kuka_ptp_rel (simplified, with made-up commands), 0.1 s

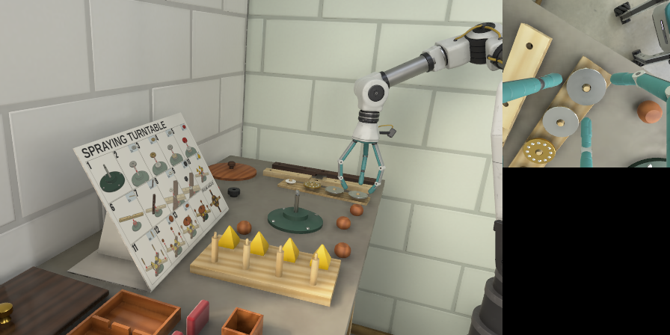R joints 118 28 -126 98 -72 64 114, 515 -67 848, 0 0 -100, -58 81 0, 72, tips 0 -42 199, 36 21 199, -37 21 199. Torso joints 285. Base. Camera -296 874 1270, 79 -53 -30, -54 -84 5

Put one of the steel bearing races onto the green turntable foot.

PTP_REL {A1 -0.62, A2 -0.21, A3 -0.19, A4 -0.18, A5 -0.47, A6 -0.50, A7 0.21}
GRIP(72.4)
